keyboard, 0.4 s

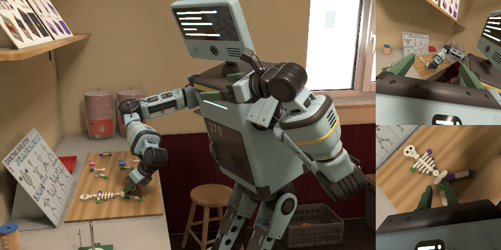R -247 650 1398, -57 76 31, 48 1 88, 30. L 80 173 1000, -70 16 70, 65 -27 71, 110. Base. Camera 1528, 0 27 96, 100 2 0

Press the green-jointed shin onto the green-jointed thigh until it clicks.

R> a52 r13 w8 k2 e9 l3
